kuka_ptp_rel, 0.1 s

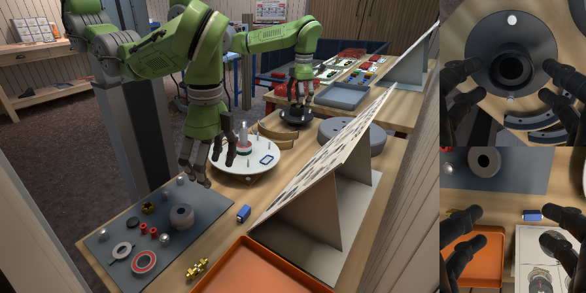R joints 6 4 60 43 128 138 27, 557 -248 155, -1 1 -100, -7 100 1, 59, tips 19 -38 146, 18 38 146, -18 38 146, -18 -38 147. L joints 20 -7 60 49 135 126 -106, 499 345 95, 0 0 -100, 74 -67 0, 60, tips 18 38 147, 18 -38 147, -18 -38 147, -18 38 147. Torso joints 782. Base. Camera 828 -533 450, -55 65 -53, 78 63 -5

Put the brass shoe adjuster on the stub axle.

R: PTP_REL {A1 1.63, A2 2.57, A3 -4.45, A4 -0.25, A5 2.37, A6 -4.07, A7 2.43}
R: GRIP(59.6)
L: GRIP(60.5)
